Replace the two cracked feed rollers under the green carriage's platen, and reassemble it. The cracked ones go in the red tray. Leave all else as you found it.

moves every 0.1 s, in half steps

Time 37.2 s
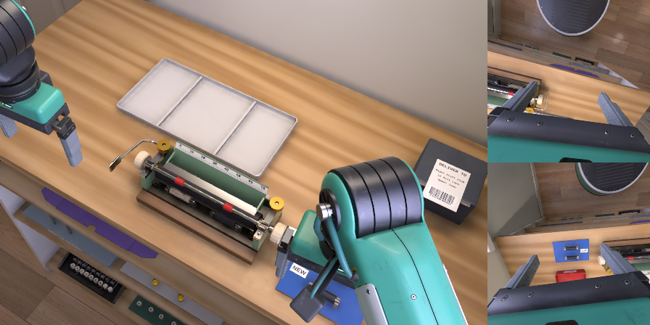C553 R536649311500600500409500542110e556618224 L433653367500600500409500541110e350612407

R498498500 L498498500
hold
R496498497 B508498492
R496498497 B520495480
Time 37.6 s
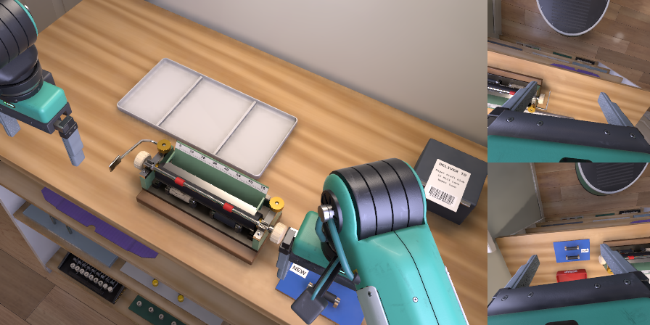C553 R537648310501600501410500544110e557618223 L435652368500600501410500543110e352612409

B532492468
L505504505 B534491467
B527493473
B513497487
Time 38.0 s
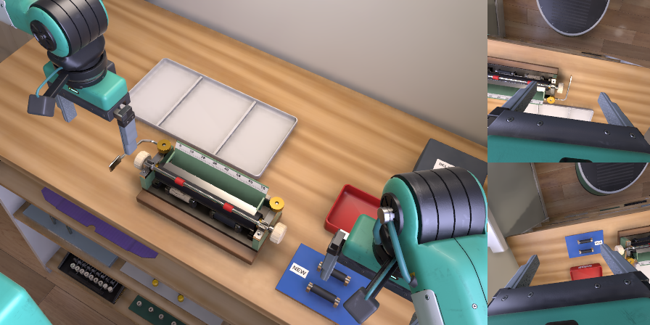C553 R551650310500600500414500551110e561618220 L454654376499600500413500550110e373612422

hold
hold
hold
hold
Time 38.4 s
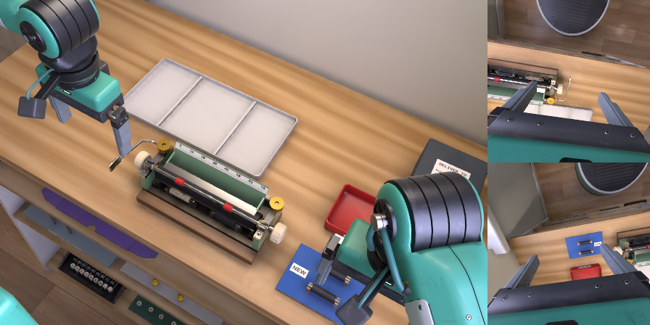C553 R549648308500600500414500551110e561618219 L451653374500600500413500550110e374612423

hold
hold
hold
hold
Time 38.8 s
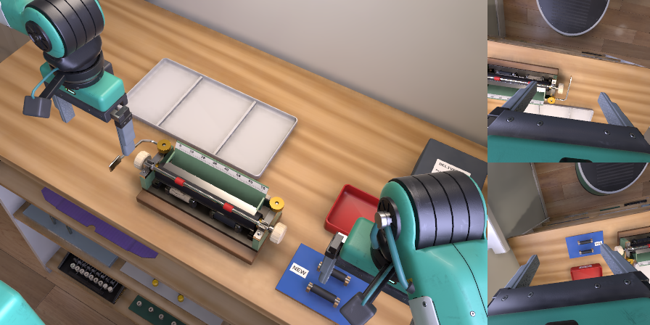C553 R549649308500600500414500551110e561618219 L452653374500600500413500550110e374612423

hold
hold
R499502508500534500460 L524504505494522503460
R500506516500568500460 L551508511487546504460
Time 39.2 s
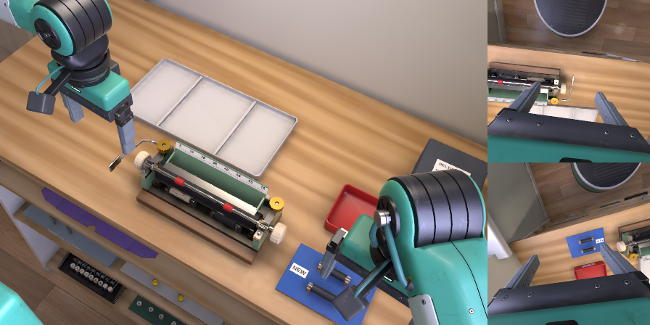C553 R549649310500600500423500564100e561617220 L455653375498600497419500559087e376613423

R503510521500582500460 L574512518481562506460
R503510521500582500460 L586514522477572505460
R502508518500582500464 L588514520473576502460e577516482
R500506518500582500500 L588514518472576498475e580504476
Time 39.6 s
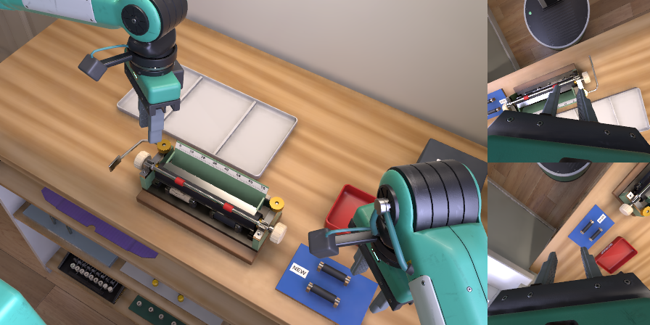C553 R551652314500600500474500596034e562615223 L474657380489598482459512590024e391619420

R500506518500582498500 L588512520473576494500e585512471
R499508520500582498500 L588514522471576492500e585508465
R501510520500582500500 L588514522467574490500e590506458
R501508520500582500500 L588514520466570485500e593494450
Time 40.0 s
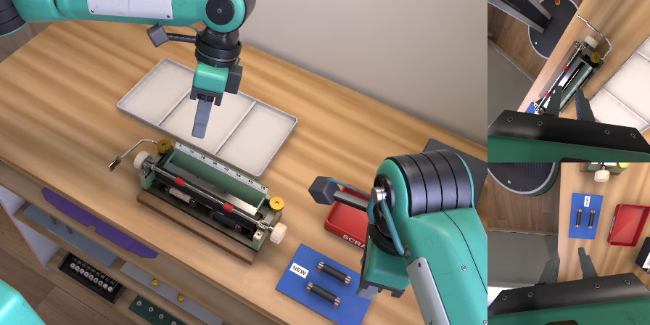C553 R551654319500600500533500594034e563611227 L493660384481593467512535593024e409620413

R502508518502582500500 L573526510468564484500e583510451
R500508518502582500500 L554536501472556484500e573528453
R499506520500584500500 L528548490483536490500
R499506520498584500500 L506550483
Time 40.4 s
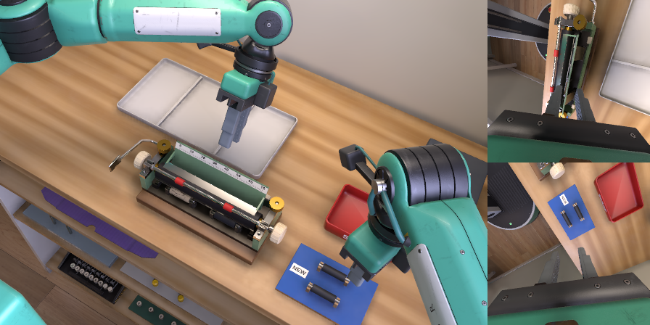C553 R552656323500600500581500559034e564609230 L503669384476588459544548576024e423625404

R499506520500582498500 L496530487
R500508518500582498500
R502508518500582500500 L498498498
R503510521500582500500
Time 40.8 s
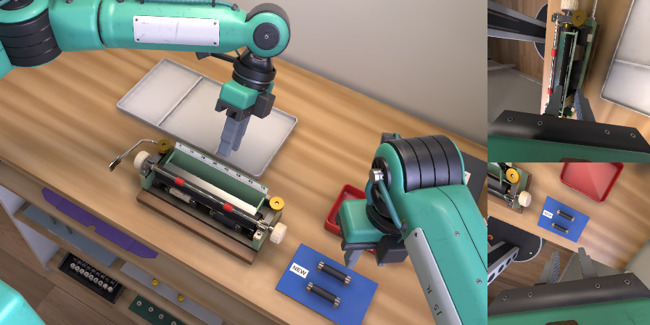C553 R553658327500600500600500502034e565607234 L503671382476588459544547576024e423627404

R501510520500582498500
R502508518500582498500
R502506518500582500500
R502508518500582500500
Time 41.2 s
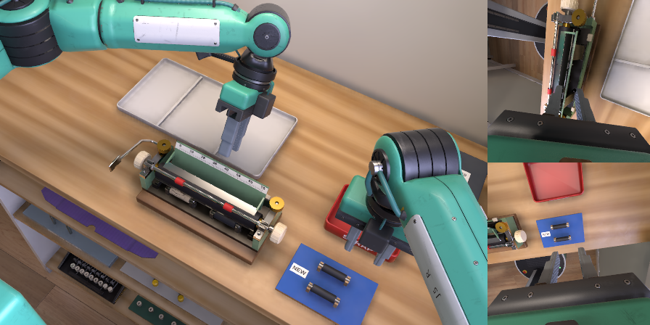C553 R554660331500600500587500452034e566605238 L503671383476588459544547576024e423627404

R499508520500582498500e507502525
R501508520500584498500e507504525
R502508518500584500500e503494523
R502508518500582500500
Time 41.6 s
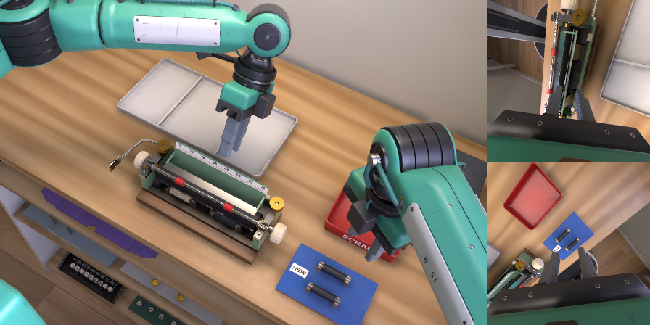C553 R555662335500600500544500410034e566605243 L503671383476588459544547576024e423627404

R499508520500582500500
R501508520500582500500
R501508520500582498500e501486524
R502508518500576498500
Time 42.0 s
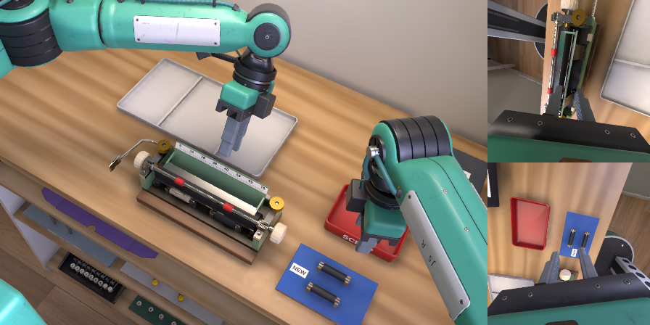C553 R556665340500600500478500402034e567603247 L503671383476588459544547576024e423627404

R499504510500550500500 L496498499
R498500502
hold
hold
hold
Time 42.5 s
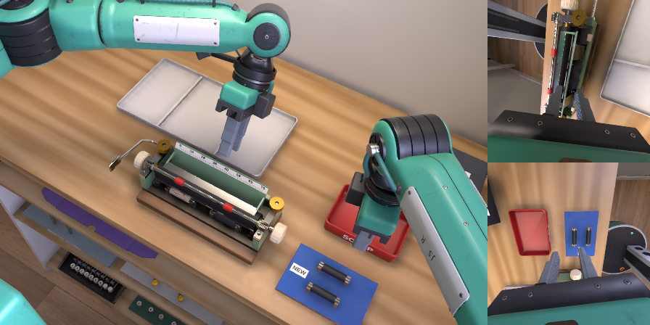C553 R556665341500600500464500407034e567602249 L503671383476588459544547576024e423627404

hold
R494496499 L496498499
L494496499
R494496499
hold
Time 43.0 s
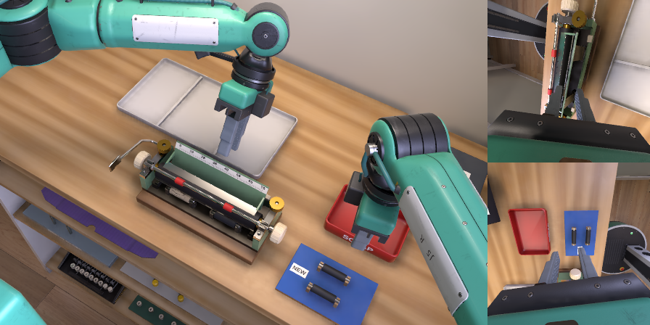C553 R555665341500600500465500406034e567602249 L503671383476588459544547576024e422627405

hold
hold
L489518488
L483538478498498500500
L481546475
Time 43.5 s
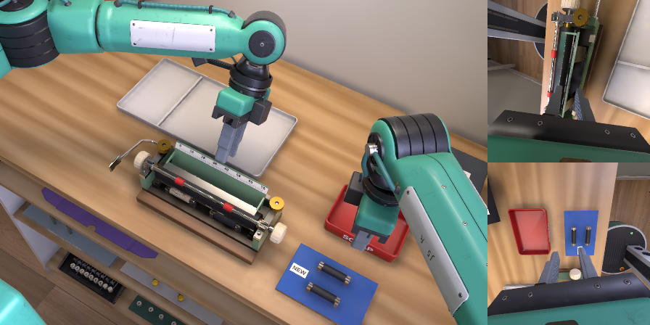C553 R555665341500600500465500406034e567602249 L501675380476588459544547576024e421630406

L483538480500498500476
L488524486
R498496498
hold
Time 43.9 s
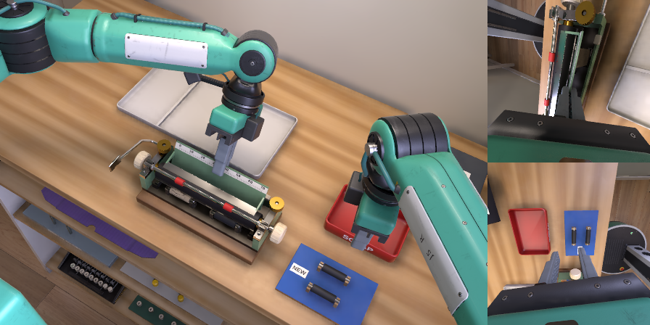C553 R555665341500600500465500406034e567602249 L499681378477588459543547577002e419633407

L496494497
L498474498e506482497
L498448498
L496426503
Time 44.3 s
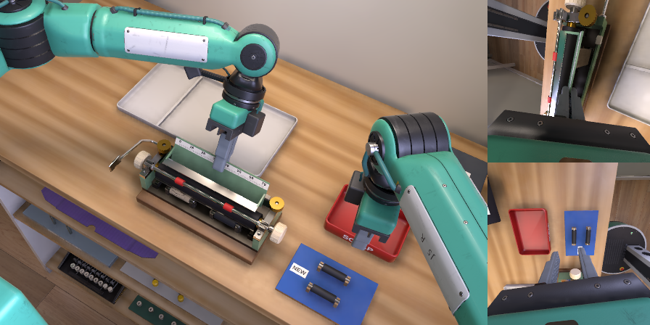C553 R555665341500600500465500406034e567602249 L500676378477588459543547577001e419630407

L492424515502500498500
L490450545515500490500
L486486575531500482500e461460523
L481512594539500477500
